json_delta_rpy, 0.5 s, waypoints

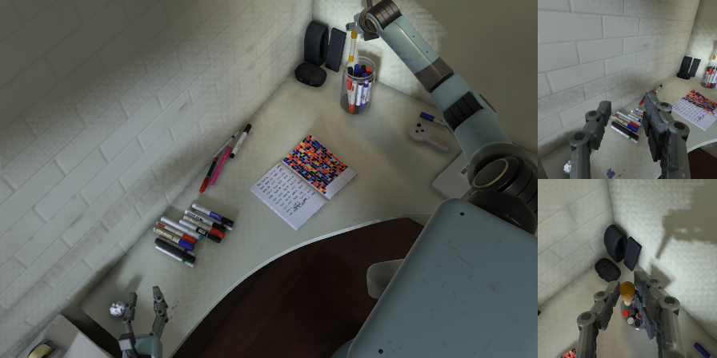R 579 -721 334, 54 -45 -71, -64 -77 0, 18. L 532 206 314, 68 -73 -11, -73 -68 0, 40. Camera 67 295 1314, 36 -40 -85, -81 -59 -6

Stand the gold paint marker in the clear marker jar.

{"right": {"position": {"x": 1.9, "y": 0.3, "z": -80.1}, "rotation": {"roll": -2.1, "pitch": 1.0, "yaw": -2.1}, "grip": 0.00}, "left": {"position": {"x": 0.0, "y": 0.1, "z": 0.0}}}
